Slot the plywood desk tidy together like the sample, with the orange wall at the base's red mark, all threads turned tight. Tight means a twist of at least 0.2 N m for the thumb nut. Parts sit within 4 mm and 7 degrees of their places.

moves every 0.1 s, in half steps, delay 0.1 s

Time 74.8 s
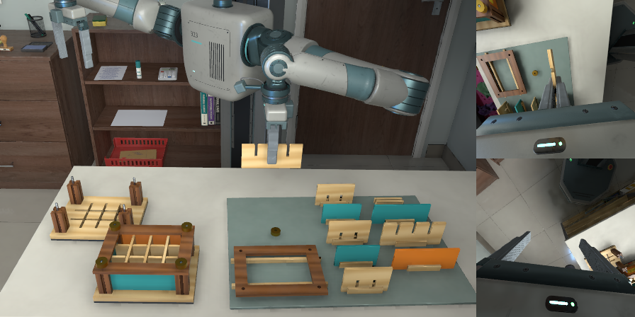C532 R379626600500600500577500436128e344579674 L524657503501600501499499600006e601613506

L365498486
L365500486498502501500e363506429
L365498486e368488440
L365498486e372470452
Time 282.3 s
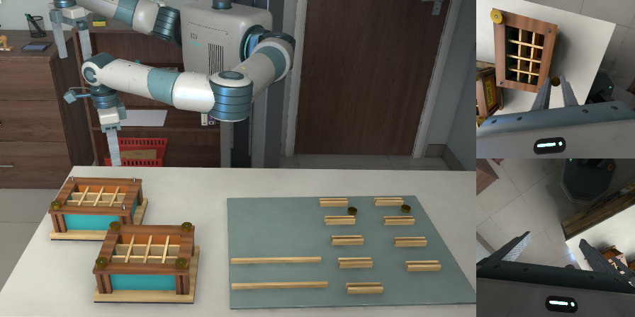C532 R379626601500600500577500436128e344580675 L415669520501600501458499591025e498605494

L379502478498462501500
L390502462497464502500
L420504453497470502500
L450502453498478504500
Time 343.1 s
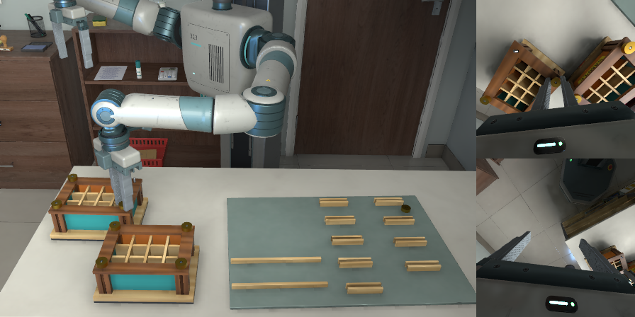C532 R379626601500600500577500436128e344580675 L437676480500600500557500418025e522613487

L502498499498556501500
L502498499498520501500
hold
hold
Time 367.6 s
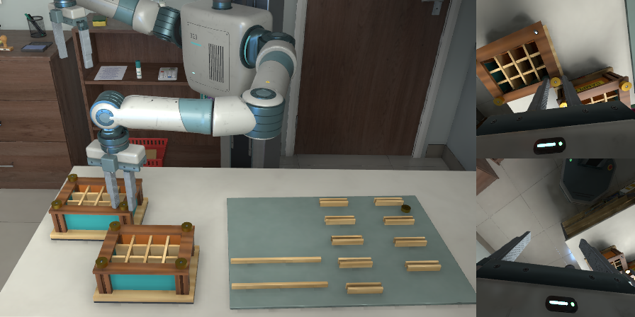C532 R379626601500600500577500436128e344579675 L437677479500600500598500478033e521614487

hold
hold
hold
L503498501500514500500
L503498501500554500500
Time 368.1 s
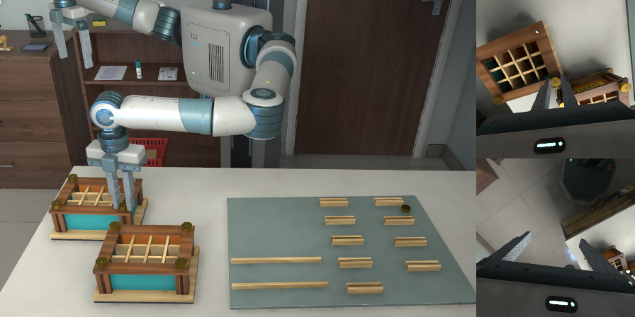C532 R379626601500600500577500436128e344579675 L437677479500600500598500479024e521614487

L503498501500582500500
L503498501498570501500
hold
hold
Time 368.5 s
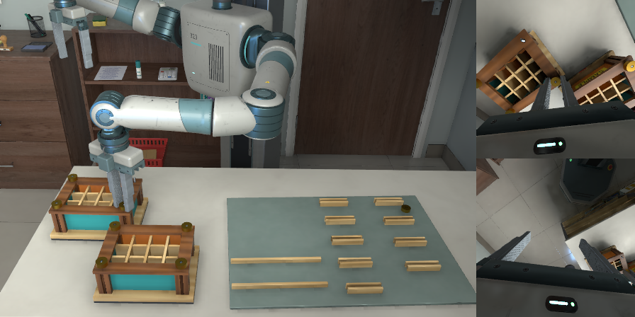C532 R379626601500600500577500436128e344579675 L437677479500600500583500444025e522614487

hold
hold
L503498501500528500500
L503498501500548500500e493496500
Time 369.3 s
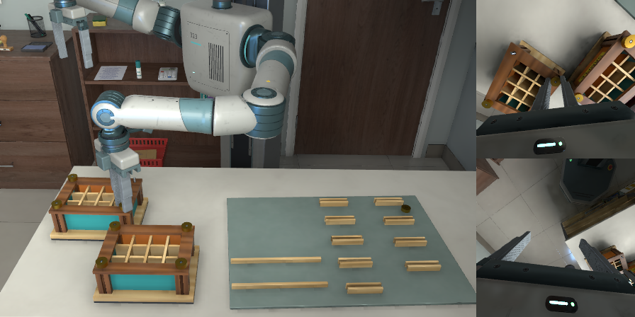C532 R379626601500600500577500436128e344579675 L437677479500600500566500425024e522613487

hold
L503498501500528500500
L503498501500552500500
L503498501499548498500
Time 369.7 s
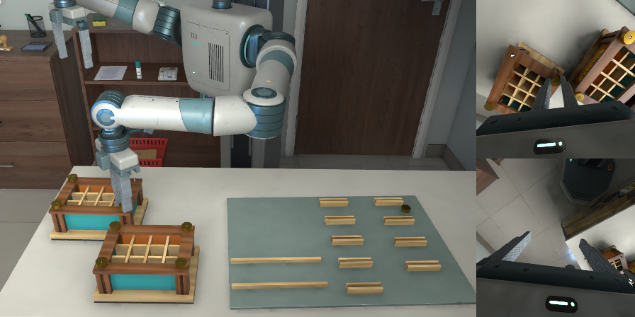C532 R379626601500600500577500436128e344579675 L437677479500600500556500417025e522613487

L503498501499528498500
hold
L503498501500504500500
hold
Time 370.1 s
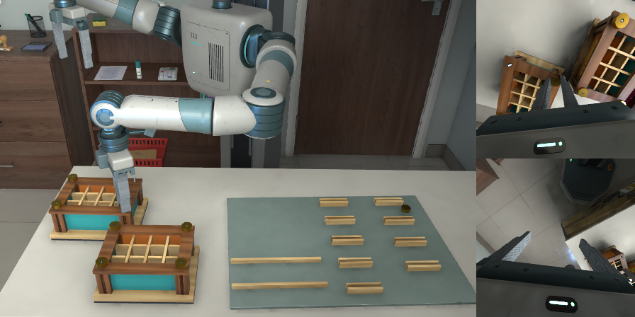C532 R379626601500600500577500436128e344579675 L437677480500600500546500411025e522613487

L503498501500504500500
L503498501500520500500
L503498501500536500500
L502498499500534500500
hold
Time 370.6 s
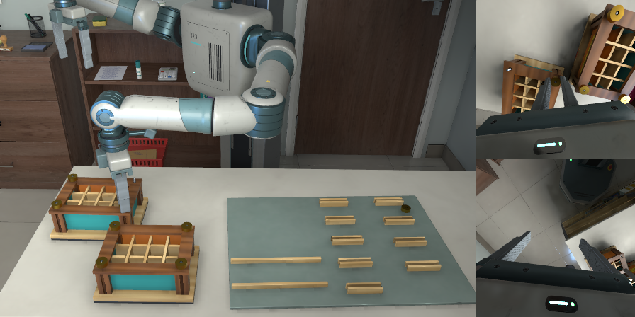C532 R379626601500600500577500436128e344579675 L437677480500600500532500405025e522613487

hold
hold
L503498501
L503498501498500501511
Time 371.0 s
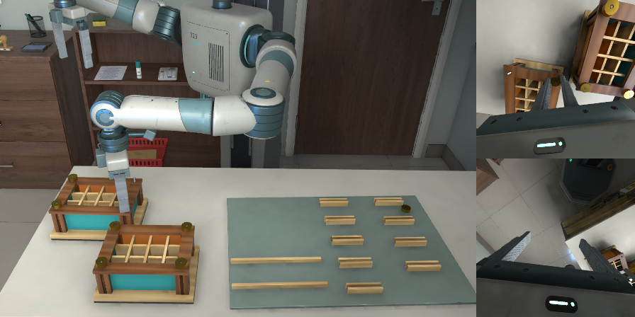C532 R379626601500600500577500436128e344579675 L437677479500600500530500404025e521613487

hold
hold
L501498502
L501494502
L504474502
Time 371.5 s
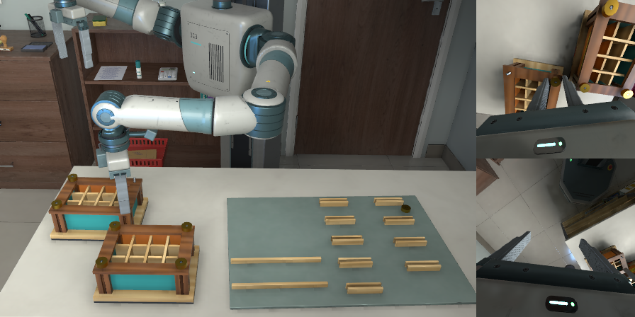C532 R379626601500600500577500436128e344579675 L437677479500600500530500404036e522613487

L515454502
L555456509500494500500
L595474514500488500500
L625490517500478500500
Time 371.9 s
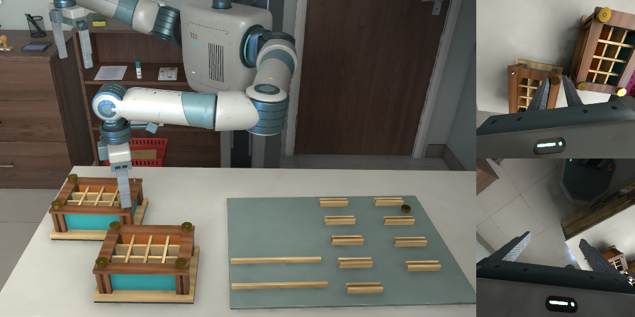C532 R379626601500600500577500436128e344579675 L444671481500600499532499405036e530610486

L635496518502470499500
L638498519502464499500e631502507
L636498520502462499500e630498514
L637498522502460499500
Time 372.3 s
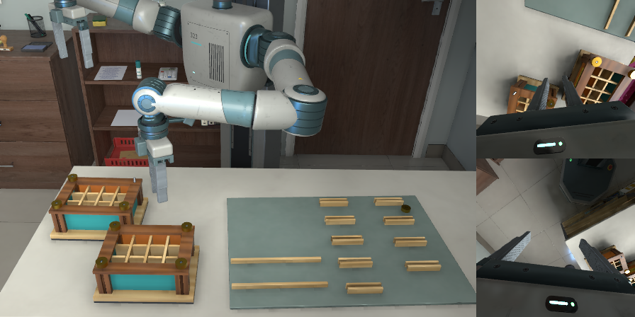C532 R379626600500600500577500436128e344579675 L468670483500600499550499414036e553610487

L636498523502458499500
L636500523502456499500
L635500521502454499500
L634500519502454499500
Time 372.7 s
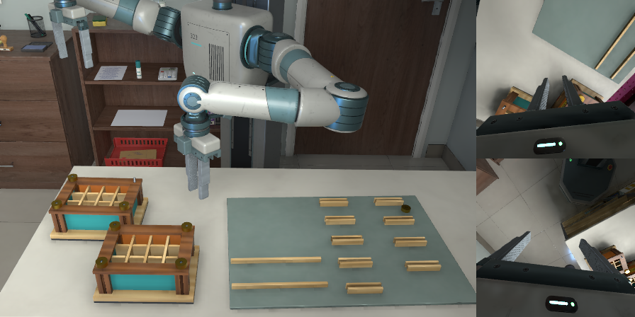C532 R379626600500600500577500436128e344579675 L489670486499600499569500427036e577611493

L631498519502454499500
L627498521502454499500
L625498520502454499500
L625498520502454499500
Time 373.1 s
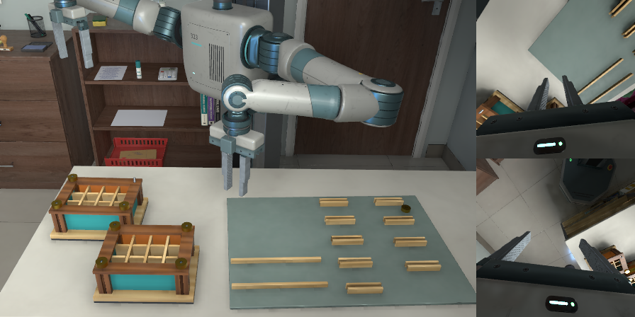C532 R379626600500600500577500436128e344579675 L515670490500600500588500453036e598612504

L626498519500456500500
L626498519499456498500
L626498519499456498500
L626498519501454497500
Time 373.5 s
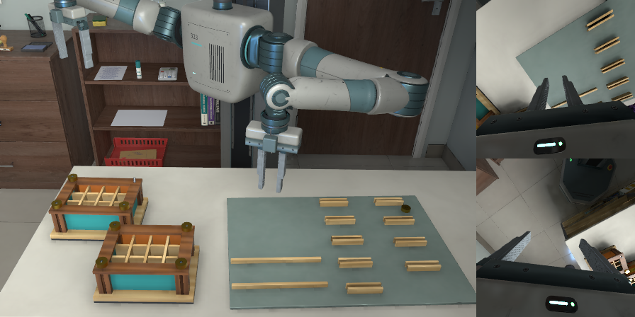C532 R379626600500600500577500436128e344579675 L537670493500600499598500479036e617613521

L629498520502454499500e582506604
L632498520502456499500e577510610
L633498522500456500500e570512614
L633498522500458500500e560510618
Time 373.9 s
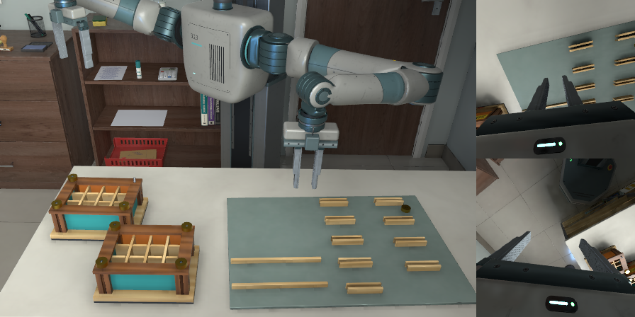C532 R379626600500600500577500436128e344580675 L560670496500600500600500507036e632614541

L633500522499458498500e552510616
L635504521501460497500e542508608
L634508519501462497500e536508605
L632516520500464500500e528504600
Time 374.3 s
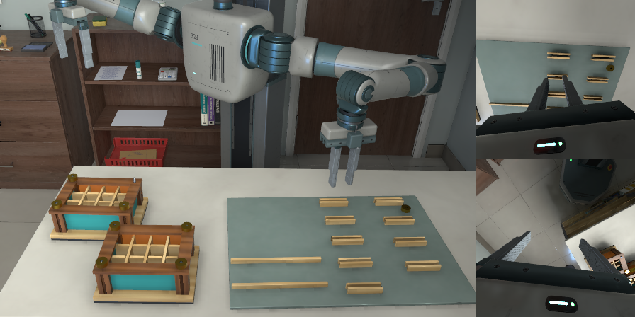C532 R379626600500600500577500436128e344579675 L581671499500600500596500529036e641616562

Re499506498 L630522521499466498500e524508598
L629530520499466498500e518510592
L626536519499464498500e512508577
L624544518499464498500e509510572
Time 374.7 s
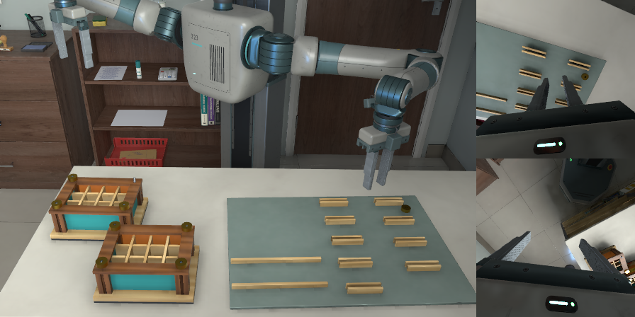C532 R379626600500600500577500436128e344580675 L605675502500600500587500549036e644617578

L616546518499464498500e505512558
L592538516499472498500e503508543
L564530513499480498500e502506529
L533514508e500504512
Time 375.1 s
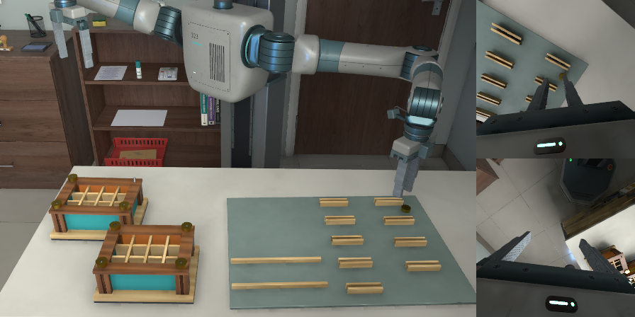C532 R379626600500600500577500436128e344580675 L625684505500600500575500566036e645619587

L514504503
hold
hold
hold
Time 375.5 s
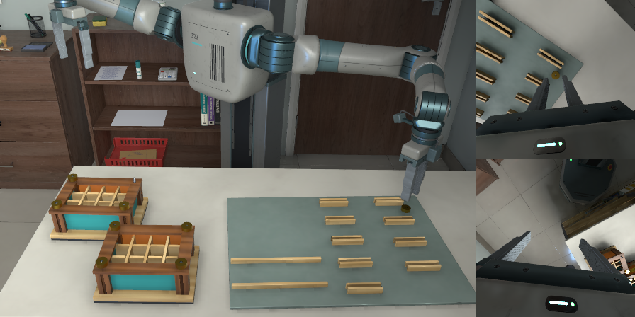C532 R379626600500600500577500436128e344580674 L627685505500600500574500567036e645620588

hold
hold
L497498502
hold
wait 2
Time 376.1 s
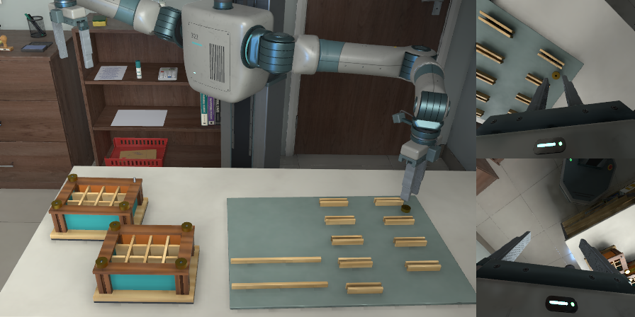C532 R379626600500600500577500436128e344580674 L626685505500600500574500567036e645619588

L502512503
L502530503501502502500
L502544503
L499550503e498520497
L499548503
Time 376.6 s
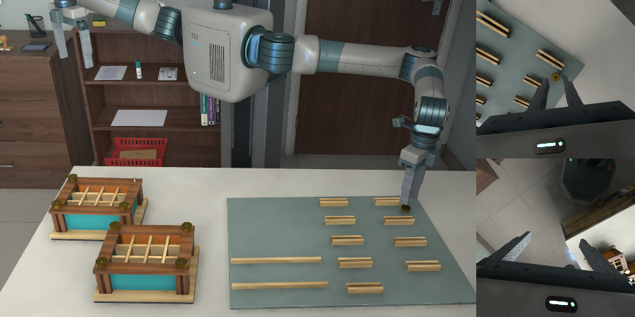C532 R379626600500600500577500436128e344580675 L626692505500600500575500567036e645621588

L501540502
L501524502
hold
hold
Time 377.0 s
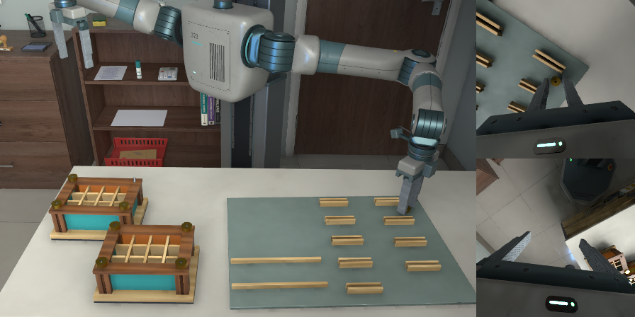C532 R379626600500600500577500436128e344579675 L626697505500600500575500567036e645623588

L499498503500500500464
hold
hold
hold
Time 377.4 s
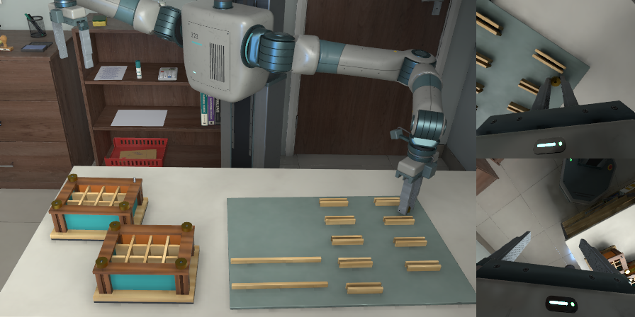C532 R379626600500600500577500436128e344579675 L626697505500600500575500567025e645623587

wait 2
L497470502
L488444503e501488497
L454432502499498498500
L416438500500494500500
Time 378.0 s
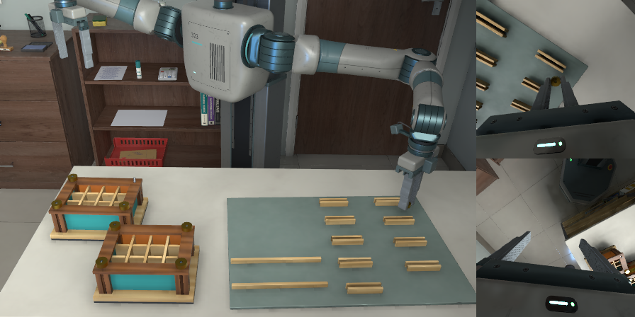C532 R379626600500600500577500436128e344579675 L624690505500600500574500567025e645621587

L385456500500482500500e497490457
L371470499501470502500e494494440
L366480500501462502500e493502434
L369484500501458502500e489502425
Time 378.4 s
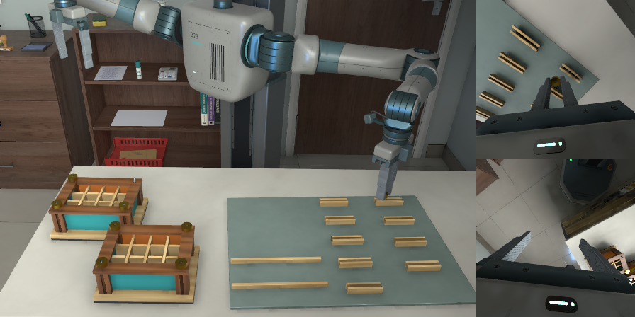C532 R379626600500600500577500436128e344580675 L599684504501600500561499579025e644620578

L373484500501456502500
L379486501501454502500
L381484500498454501500
L383484501498454501500e471494406
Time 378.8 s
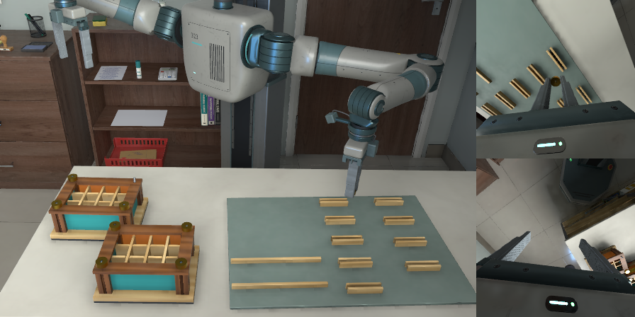C532 R379626600500600500577500436128e344580675 L578681504501600500537500593025e641618563

L383484501498454501500e465494400
L381484500501454502500e458494392
L376484501501454502500
L372484501501454502500
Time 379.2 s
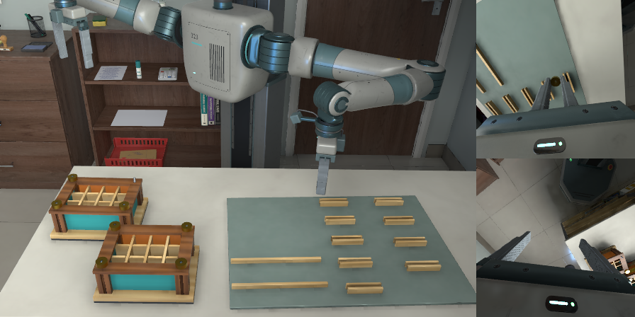C532 R379626600500600500577500436128e344580675 L559679504501600500513499599025e633617544

L369484500499456503500
L367484501499458503500
L365482505498462501500
L365482505500464500500
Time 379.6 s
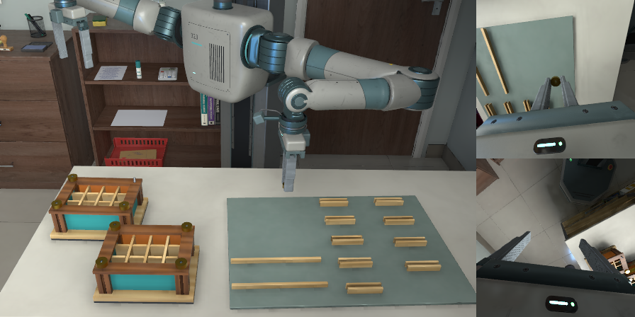C532 R379626600500600500577500436128e344580675 L532676504500600500484500599025e618614522

L364484508500462500500
L364484508501458502500e373476399
L366484511499456503500
L368482510499456503500
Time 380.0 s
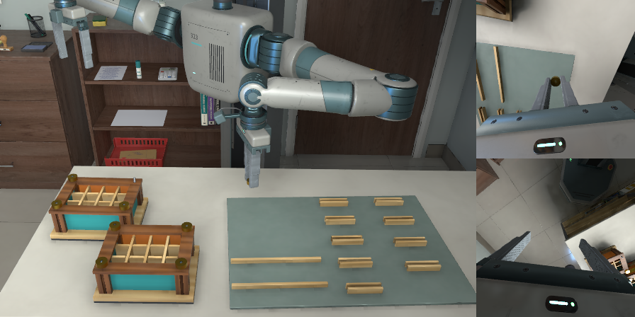C532 R379626600500600500577500436128e344580675 L508674505500600501460500592025e596610503

L370482509498454501500
L371484508498454501500
L370484509498454501500
L370484509499456503500e361478461
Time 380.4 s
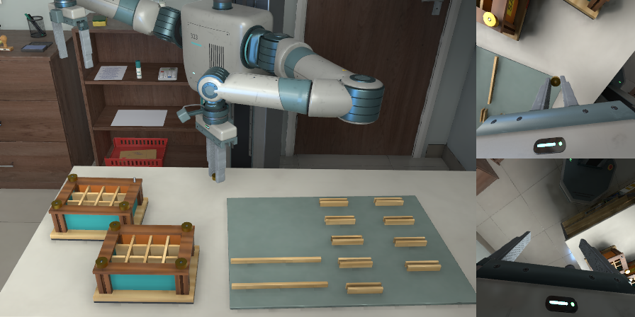C532 R379626600500600500577500436128e344580675 L488672506501600500439500579025e571606491

L368484510501458502500
L368484510499460503500
L365486510499462503500
L365490510498462501500
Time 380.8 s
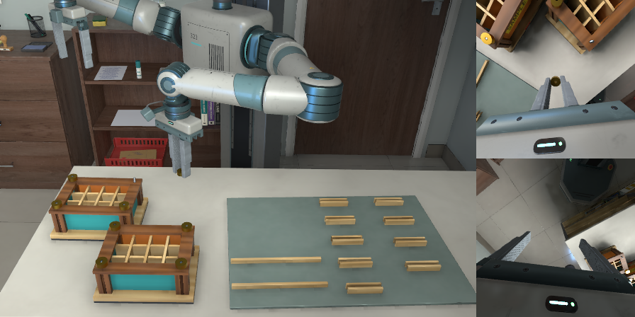C532 R379626600500600500577500436128e344580675 L464669508500600500421500561025e546603487

L369496507498462501500
L376500508498462501500
L401502507499468503500
L430502505499478503500e431496509
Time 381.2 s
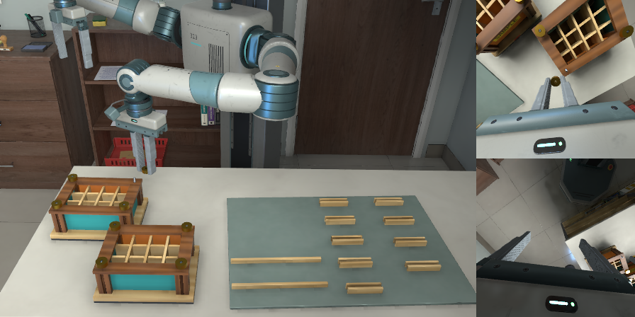C532 R379626601500600500577500436128e344580675 L440669509500600500408500540025e524602487

L464500503499488503500
L487498501
hold
hold
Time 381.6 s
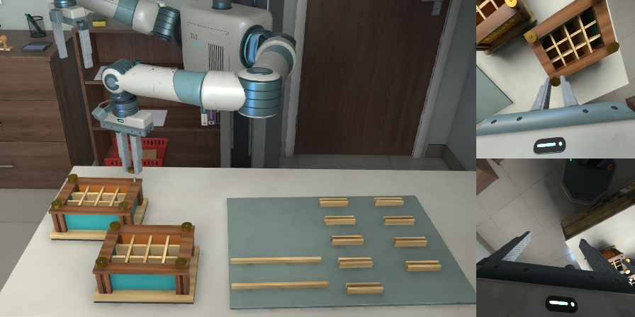C532 R379626601500600500577500436128e344579675 L437669510500600500407500537025e519601488

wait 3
L504498500
hold
L504498500
hold
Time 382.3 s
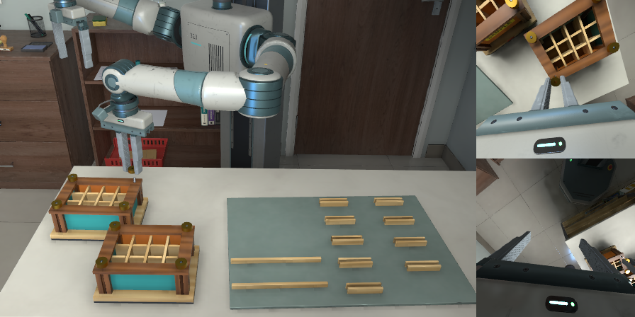C532 R379626601500600500577500436128e344579675 L437669509500600500407500537025e520601488

hold
hold
L504506502
L504512502
L504518502
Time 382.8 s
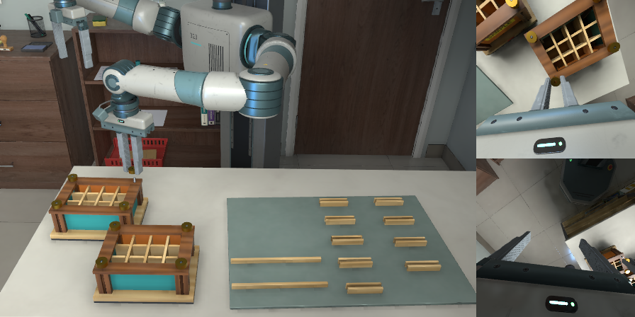C532 R379626601500600500577500436128e344579675 L437670509500600500407500537025e520602488

L501518502
L501516502
L501510502
L503508501
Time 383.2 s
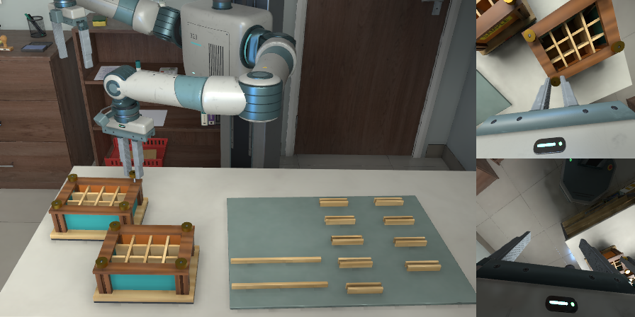C532 R379626601500600500577500436128e344579675 L437674510500600500407500537025e520604488

L503506501
L503504501
hold
hold
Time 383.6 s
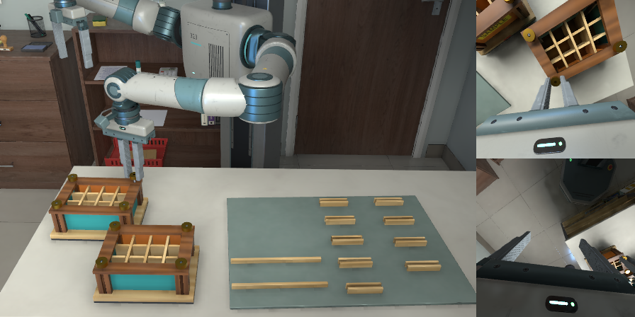C532 R379626601500600500577500436128e344579675 L437675510500600500407500537025e520604488

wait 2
L503500501
L503502501500516500500
L501502502500548500500
L501500502500576500500
L501498502500588500500
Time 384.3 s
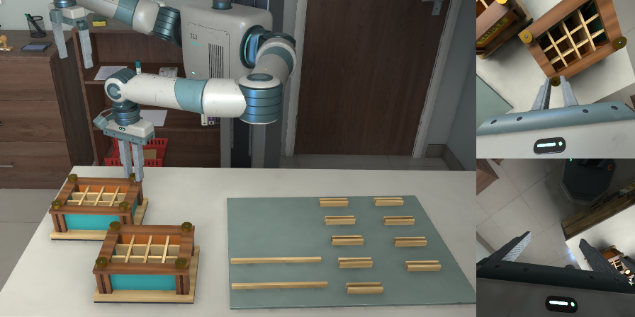C532 R379626601500600500577500436128e344579675 L437675510500600500414500552025e520605488

L503500501500592500500
L503502501500592500500
L503502501500594500500
L503502501500594500500
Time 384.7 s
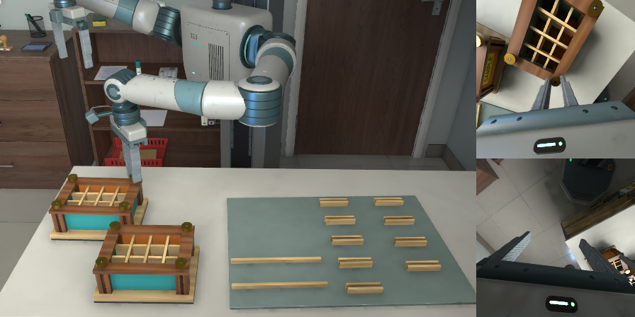C532 R379626601500600500577500436128e344579675 L437676510500600500462500593025e520607488

L501502502500594500500
L501502502500594500500
L501502502500594500500
L501502502500594500500
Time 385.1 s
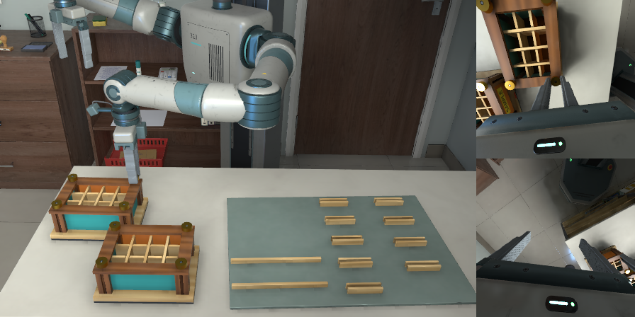C532 R379626600500600500577500436128e344579675 L437676509500600500512500599025e519608488

L501502502500592500500
L502502503500592500500
L502500503500594500500
L502502503500594500500
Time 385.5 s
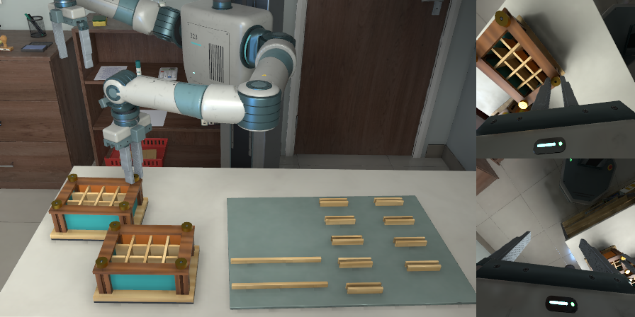C532 R379626601500600500577500436128e344579675 L437676509500600500564500577025e519609487

L502502503501594502500
L502502503501594502500
L502502503500594500500
L502502503500594500500
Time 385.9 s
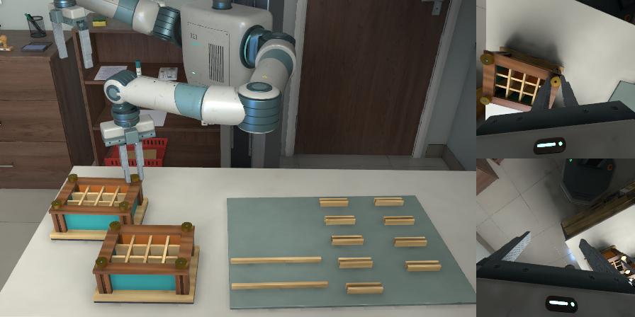C532 R379626601500600500577500436128e344579675 L437676509500600500595500530025e519610487

L502502503500594500500
L502502503502594499500
L502502503502594499500
L504502502500594500500
